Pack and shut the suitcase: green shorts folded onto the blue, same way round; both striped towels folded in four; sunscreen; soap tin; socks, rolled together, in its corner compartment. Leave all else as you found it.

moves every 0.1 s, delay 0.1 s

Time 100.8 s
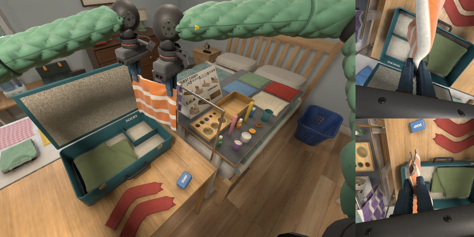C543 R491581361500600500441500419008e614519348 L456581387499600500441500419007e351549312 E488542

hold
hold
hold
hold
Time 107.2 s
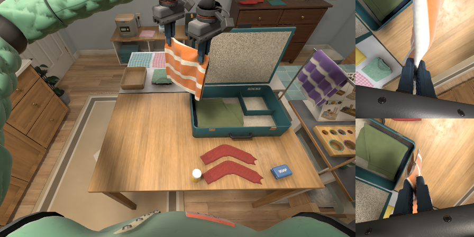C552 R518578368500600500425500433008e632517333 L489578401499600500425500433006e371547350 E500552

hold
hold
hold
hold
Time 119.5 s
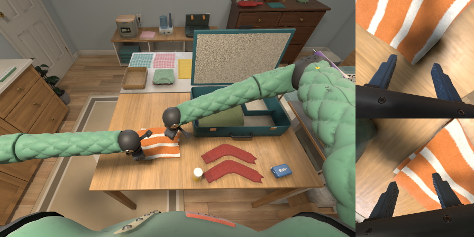C552 R492681360501597524451521415061e604580355 L448685333498597524551522417062e327607293 E500552

R499501517495514504500 L503504504495486496500
R497502514496514503500 L505505504496485497500e512511510
R495503512497515502500 L507505505496484497500e514512511
R490504511497515502500 L509504506496483497500e516514512
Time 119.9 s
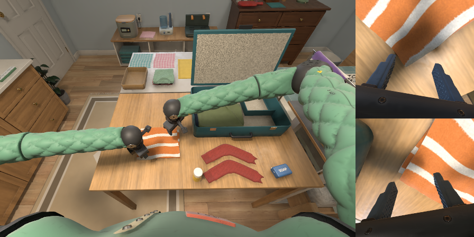C552 R491681367501599517433513427062e606583353 L450686335499598517569513429062e329610294 E500552

R485506510497515502500 L512505505497482498500
R480507510497515501500e490511501 L514505505497482499500
R478508510497515501500e487509502 L516505505497483498500
R477509509497515501500 L516506505497483498500
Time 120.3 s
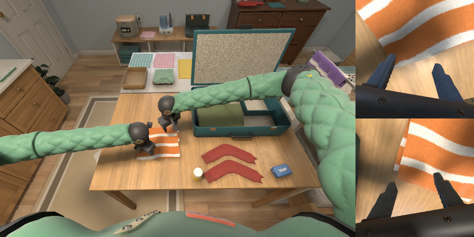C552 R485683371502599512418508444062e600588354 L456688337497599512586508450062e334616297 E500552

R475511508497515501500 L517507505497483498500
R476511507497514502500 L516507505497484499500
R478511507497514502500 L515507504497484499500
R481513505497514501500 L513507504497484498500
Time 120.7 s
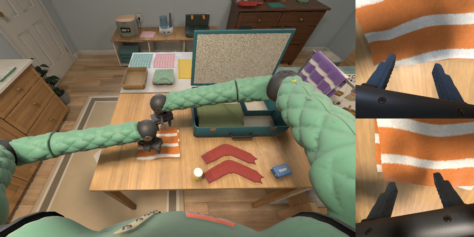C552 R475687374501600506407504464062e591595355 L464690338498600506596504473062e342624300 E500552

R483513504498513501500 L511508503498484498500
R485513503498513501500 L509509503498485498500
R490512503498512501500 L506509503498486499500
R493513502498510501500 L503509501498488499500
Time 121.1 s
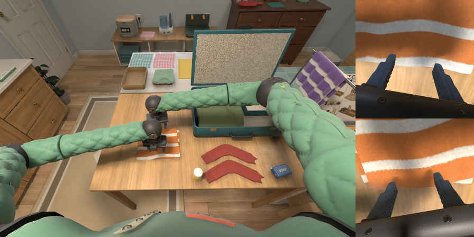C552 R468692375501600502401501483062e584601354 L468693340499600502600501497062e348631300 E500552

R496514502499507501500 L501510501498492499500
R498514502499504500500 L499513501499496499500e507506503
R499516501e505504497 L499516501
R500517501e505504497 L499517501
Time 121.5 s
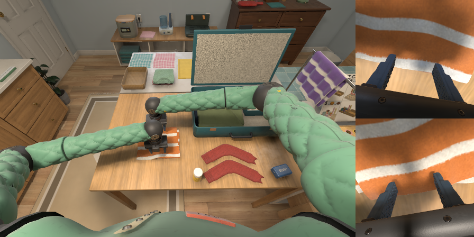C552 R467697375500600500400500492062e582606353 L469697340500600500600500507062e349633298 E500552

R499516501e506505496 L499516501500500500500
R499515500e506506496 L499515501
R499513501e506504497 L499513501
R499509501 L499509501
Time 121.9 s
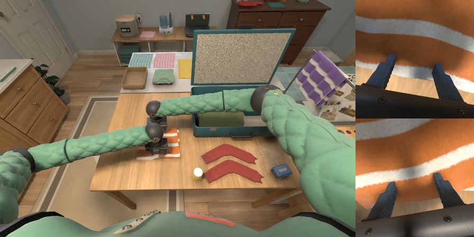C552 R467704375500600500400500492062e581608352 L469704340500600500600500507062e350635297 E500552

hold
R499504501500500500500
hold
R500504501500500500490 L499504501500500500490
R499504501500500500490 L499504501500500500490
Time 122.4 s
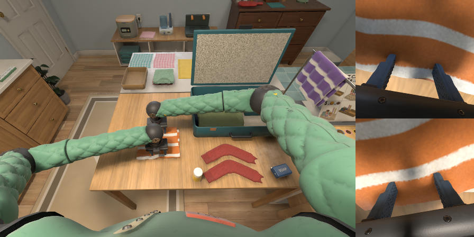C552 R467704376500600500400500492062e580609352 L469704340500600501600500507062e350636298 E500552

R499504501500500500490 L499504500500500500490
hold
R500504500500500500503
hold
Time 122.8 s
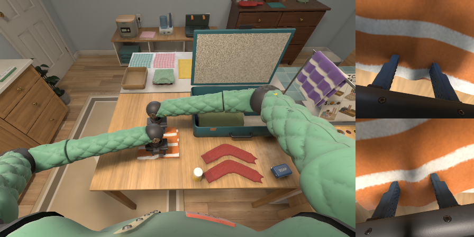C552 R467704376500600501400500492052e580609352 L469704340500600501600500508053e350636298 E500552

hold
R499504501500500500490 L499504501499500500493
R499504501500500500490
R500504501499500500490
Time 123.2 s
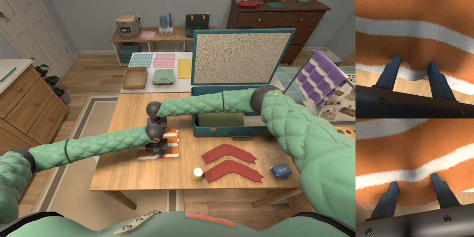C552 R467704376500600501400500493053e581609352 L469704340500600500600500508046e350636298 E500552

hold
R499504500500500499503
R499504500500500499495 L499504500500500500493
R499504500500500500490
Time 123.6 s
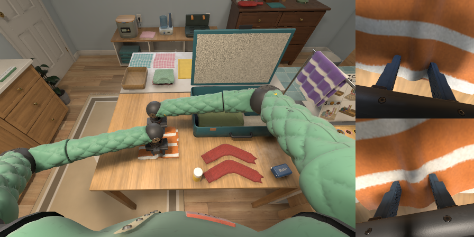C552 R467704376500600501400500493048e580609352 L469704340500600500600500508040e350636298 E500552

R499504500500500500490
hold
R500504501500500500494 L499504500500500500492
hold
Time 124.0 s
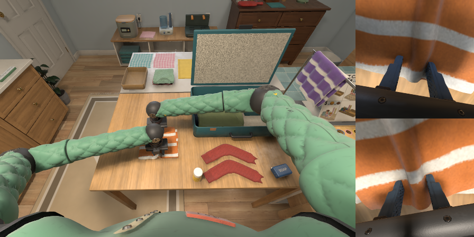C552 R467704376500600501400500493038e580609352 L469704340500600501600500508033e350636298 E500552

hold
R499504500
R499504500499500500492 L499504501499500500493
hold
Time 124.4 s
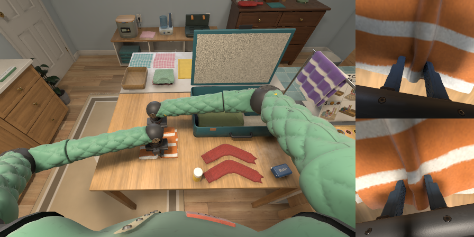C552 R467704376500600501400500493026e580609352 L469704340500600501600500508026e350636298 E500552

hold
R499504501500500500492 L499504500500500500492
hold
hold
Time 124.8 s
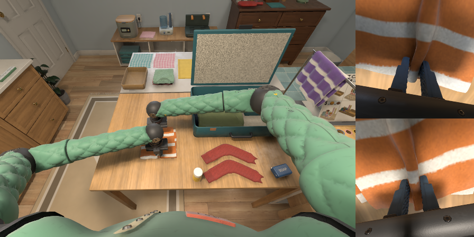C552 R467704376500600500400500493019e580609352 L469704340500600501600500508019e350636298 E500552

R500504501500500500491 L498504500500500500491
hold
R499504501 L499504500
R499504501500500499493 L499504500499500500493
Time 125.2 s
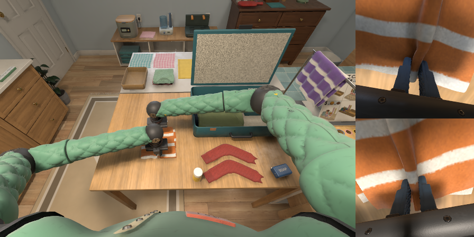C552 R467704376500600500400500493015e581609352 L469704340500600501600500508015e350636298 E500552

hold
hold
R500504501500500500494 L499503500500500500493
R500504501500500500494 L499503500500500500493
hold
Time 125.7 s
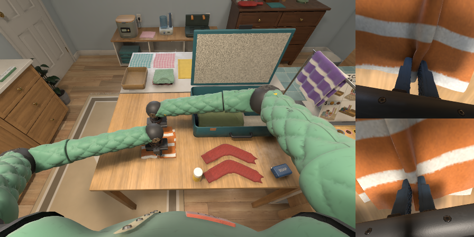C552 R467704376500600500400500493012e580609352 L469704340500600501600500508012e350636298 E500552

hold
R499494501 L499494500
R499484501 L499483500
R500477501 L499477500
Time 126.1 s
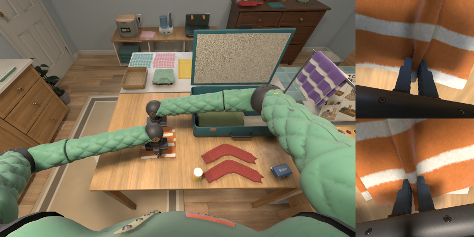C552 R467701375500600500400500493011e581608352 L469701340500600501600500508012e350635297 E500552

R500474501 L499475500
R500473501 L499474500499501500500
R500473501500501500500 L500472500e504492513
R501472502 L500471501500501500500e504491514
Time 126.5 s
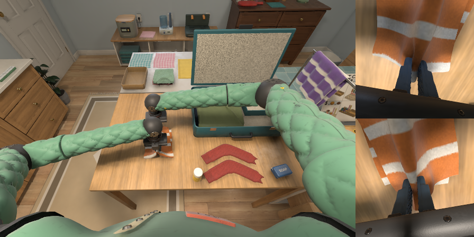C552 R467689375500600501400500493011e583603354 L469689339500600501600500507011e349632299 E500552

R501471501500501500500 L500470501
R502468502500502500500 L500469501499502500500
R503468502499502500500e516480503 L500469501499502500500
R504467502499503500500 L501468501500503500500
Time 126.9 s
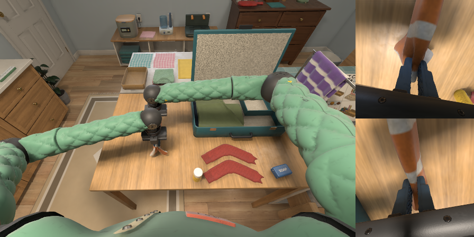C552 R469675375500600501400500495011e587596356 L470675340500600501600500504011e348628303 E500552

R506467502500504500500 L502467502500504500500
R512470505500507499500 L504470505499506500500
R517474509500510500500 L506474509499509500500
R523478513499512500500 L509478514499513500500e517489527
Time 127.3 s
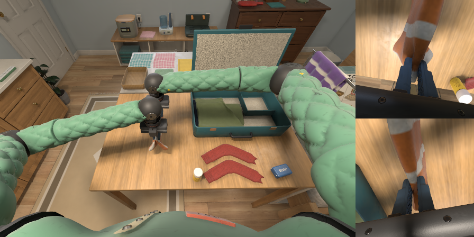C552 R473661376500600501400500504011e592588357 L472661341500600501600500497011e349623308 E500552

R528483516499513500500 L511483518500514500500
R530485518500515500500 L512486521500515500500
R532488518500516499500 L512487522500516500500
R532490518500516499500 L512489523500516500500
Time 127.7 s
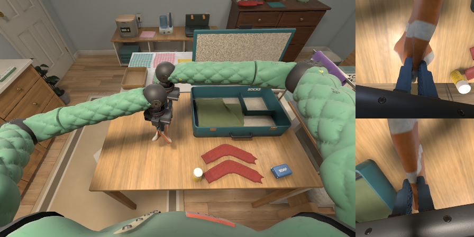C552 R486653383500600500403500525011e602584354 L477653348500600500597500475011e353618317 E500552

R533490518500517500500e536490486 L514490525500516500500
R534492518500517500500 L515492526500517500500
R534493518500517500500 L516493527500517500500
R536494518500517500500 L517494529500517500500
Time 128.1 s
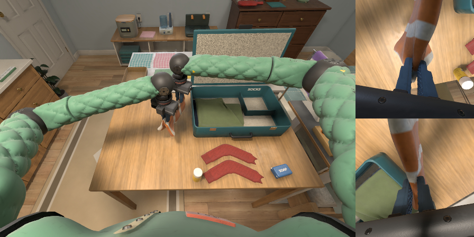C552 R501648390500600500413500549010e614580350 L483648359500600501587501452011e360614326 E500552

R535495518500516500500 L518495528500517500500
R536497517500517499500 L519497529500517500500
R537499517500517499500 L520499530500516500500
R535500515501516500500 L522500529500516500500
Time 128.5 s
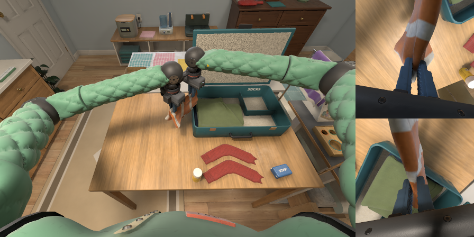C552 R516646397500600500428500569010e624579344 L492646372500600500572501431010e368610334 E500552

R535500514501515500500e530495480 L523501528500516500500
R536500512500515499500 L524501527500515499500
R535500511500515499500 L524500526501515499500
R534500511500515499500 L525500526501515500500
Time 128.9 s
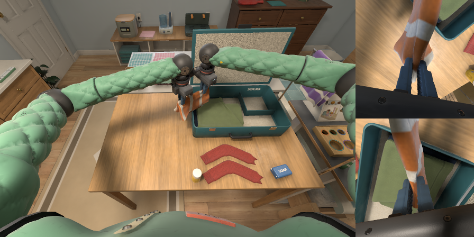C552 R532646403500600500446500584010e632577337 L502646384500600499554500416010e378606341 E500552

R535500511500515500495 L526500526501514500500e546488523
R533500510501513500500 L525501524501513500500
R532500510501513499500 L524501524500513500500
R530501510500512499500 L524501524500512500500
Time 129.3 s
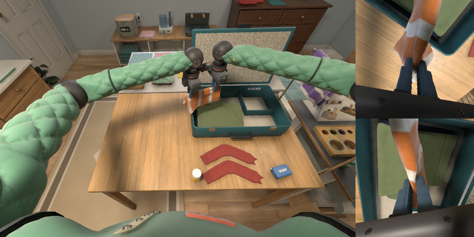C552 R547646408500600500464499593009e639577330 L513646395500600500535500406010e390602348 E500552

R529501511500512500500 L524501524501511500500
R527501511500511500500e516498485 L523502524501511500500
R526501512500510499500e514497487 L522502524501510500500
R524501513501509499500 L521502523500509500500
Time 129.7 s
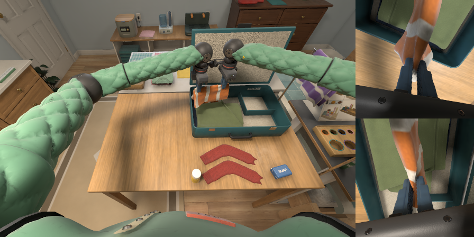C552 R559647413499600500481500598009e643576325 L524647407500600500519500402009e403599352 E500552

R522502513501509499500 L520503523500508500500
R520502515500508499500 L519503524501507499500
R518504516500506500500 L516504523501506499500
R515508517500505500500 L512508523501505500500
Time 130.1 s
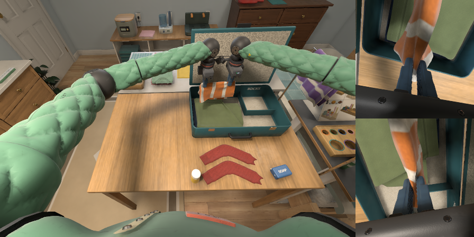C552 R568648420500600500493500600009e644575323 L533648417500600500507500400009e415596355 E500552

R512511517500504499500 L510512521501503500500
R508514516501503499500 L508516519501502500500
R506517513 L505519516
R504520511 L503521512501501500500
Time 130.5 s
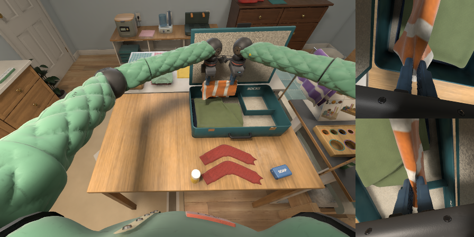C553 R573654427500600500498500600009e641577324 L538653426500600500502500400009e425595355 E500552

R502520509500501500500 L501522509e544501498
R500513505 L499514505500501500500
hold
hold
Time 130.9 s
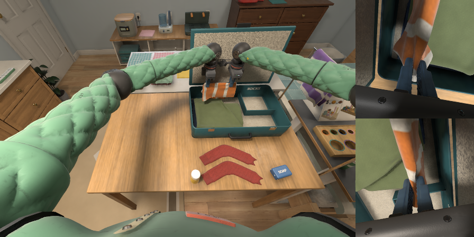C553 R575661430499600500498500600009e638580325 L539661430500600500501500400009e430596354 E500552

hold
hold
L498501499
hold
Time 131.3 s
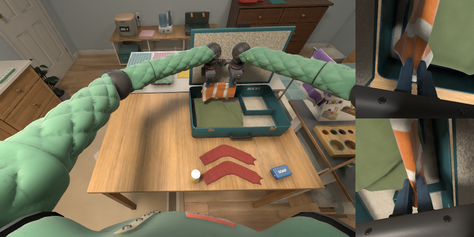C553 R575661430500600500498500600009e638580326 L539660430500600500501500400009e430596355 E500552

hold
hold
hold
hold
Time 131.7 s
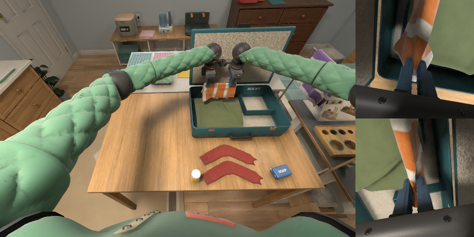C553 R575661431500600500498500600009e639581326 L539661430500600500501500400009e431596355 E500552

hold
hold
hold
hold
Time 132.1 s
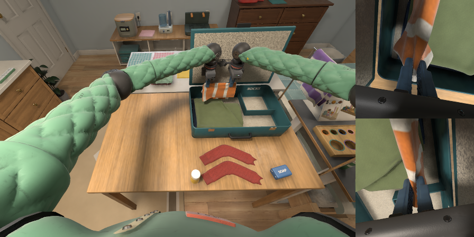C553 R575661430499600500498500600009e638581326 L539661430500600500501500400009e430596355 E500552

hold
hold
hold
hold
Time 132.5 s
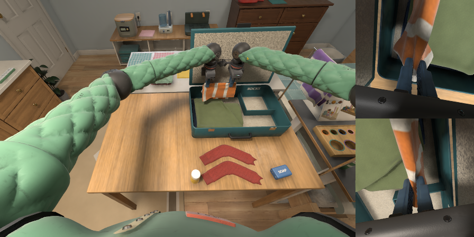C553 R575661430500600500498500600009e638580326 L539661430500600500502500400009e430596355 E500552

Re502501498
Re502491501
Re502483503
Re501481504
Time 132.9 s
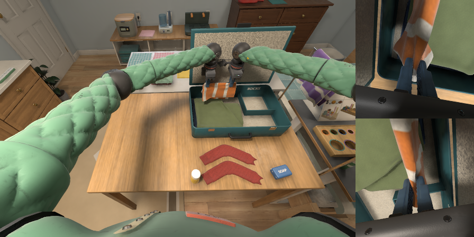C553 R575661430500600500498500600009e638578327 L539660430500600500501500400009e431596355 E500552

Re500483504
Re500484503
Re500484502
Re498483504
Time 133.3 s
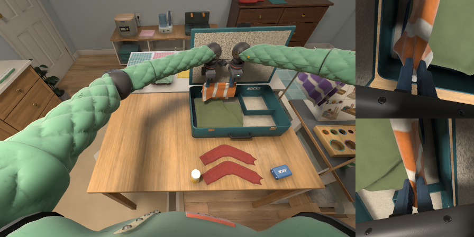C553 R575661430500600500498500600009e638567329 L539660430500600500502500400009e430596355 E500552

Re498485503
hold
hold
hold
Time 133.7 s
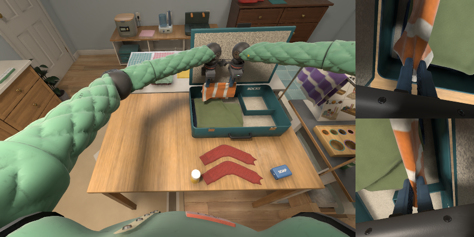C553 R575661430500600500498500600009e636559331 L539660430500600500502500400009e430596355 E500552

hold
hold
R499502500504501499500 L498502500504500500500
R498503501507501499500 L498503501508500500500
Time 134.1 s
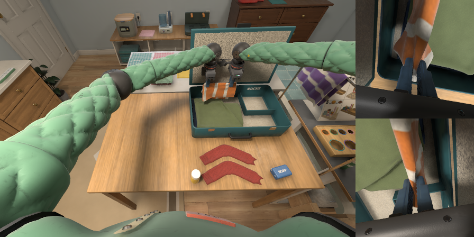C553 R575661431500600501498499600009e636559332 L539661430500600501502501400009e431596355 E500552

R498502501509501500500 L497504501509501500500
R498502500510500500500 L497504500510501500500
R498504499512500500500 L498505500512500500500
R497505500512500500500e513508487 L497506501512500500500
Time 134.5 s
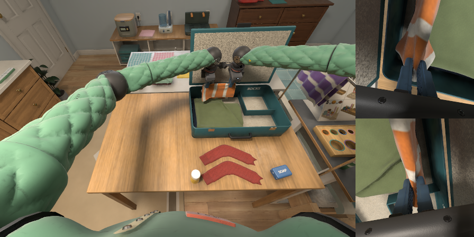C553 R574662431500599515498485599009e639559328 L538662430500599515501515401009e426597354 E500552

R498506500512500500500e512508488 L498507500512500501500
R499508500513500500500 L498508500513500501500
R499509500514500500500 L498508501514500500500
R499509500514501500500 L499508501514500500500
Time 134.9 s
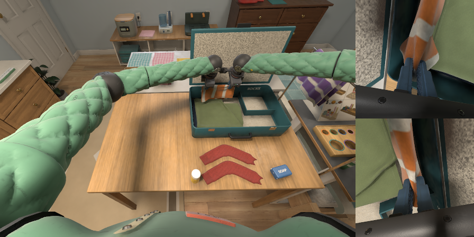C552 R574665432499594533499467594009e644560326 L539665431500594533501533406009e422598354 E500552

R500510499514501500500 L499510499513500500500
R500510498514500500500 L499511498514500500495e520505499
R499511496514500500500 L499511496514500500500
R499511494514500500500e514526480 L499511495514500500500
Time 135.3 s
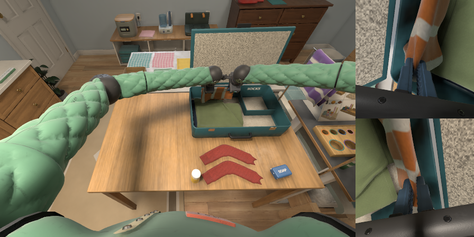C552 R575669432499586551499449586009e648565321 L539669431500586551501551414009e419601354 E500552

R499512493513500499500e515533476 L498512493514500501500
R499512492513500500500e515539472 L498511492513500501500
R499512490511500500500e513536473 L498511492510500500500
R499512488508500500500e511533474 L499512490507500500500
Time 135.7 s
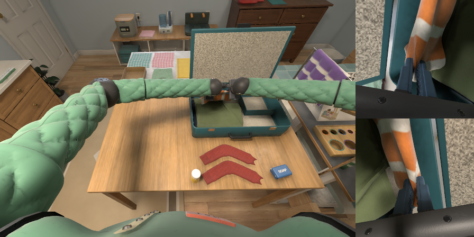C552 R574674429499575566499434575009e652577314 L539674429499575566500566425008e417604352 E500552

R499512488507500500500e510531474 L499512488506499500500
R499512487506500500500e510528474 L499512486505499500500
R499508490504500499500e508520479 L498509490504500500500
R500504494e507510485 L498504494
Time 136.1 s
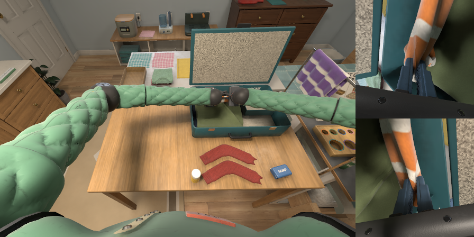C552 R575678425499569572499428569009e655590306 L539678424499569572501572431008e417608351 E500552

R499503496502500500500e506507488 L499503496501500500500
R498504497e505510487 L499504496501500500500
R494503497502500500500e503524481 L499503496502500500500
R493502497502499500500e501537474 L499503496
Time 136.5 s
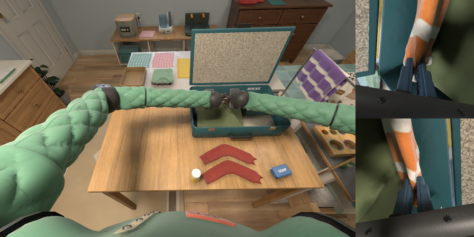C552 R575679424499568573499427568009e656594303 L539680423500568573501573432008e417609351 E500552

R498503496e501542467 L499504496
R505502495502501500500e501536467 L499502496501500500500
R504502496e502521477
hold
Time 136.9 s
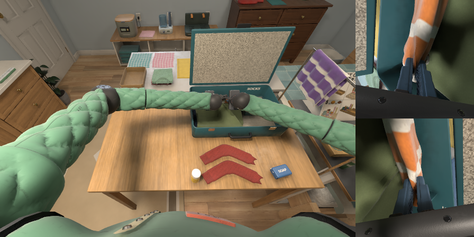C552 R575681422499567574499426567009e655611293 L539681421500567574501574433008e417610350 E500552

L498500500501499500500
hold
hold
R500500499
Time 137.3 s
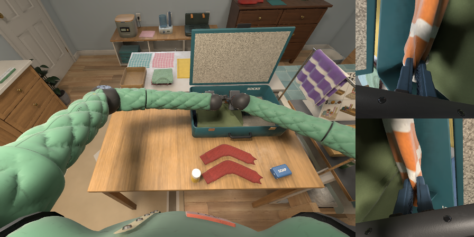C552 R575681422499567574499426567009e655613292 L540681422499567574501574433008e418610351 E500552

hold
L498500498
L497499498
hold
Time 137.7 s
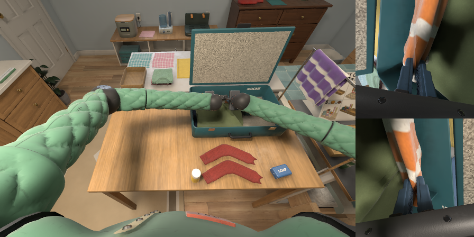C552 R575681422499567574499426567009e654613292 L539681421499567574501574433008e418610350 E500552

hold
hold
R499504495499500499500e504501492 L499504495499500500500
R499508491497500499500e504505488 L499508490498500500500
R499510489497500500500e503508486 L498510488497500500500
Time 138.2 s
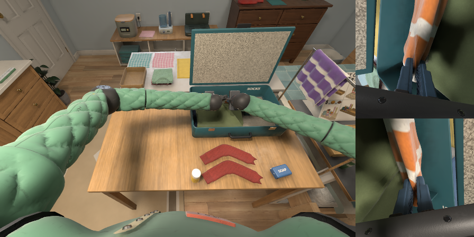C552 R575681421499568574499426568009e654613291 L539681421499568574501574432008e417610350 E500552

R500511488496501500500e504505487 L498511488496500500500
R500511488496501499500e505500491 L499511489496500500500
R499509491497500499500 L499509490497500501500
R499506494 L499506493
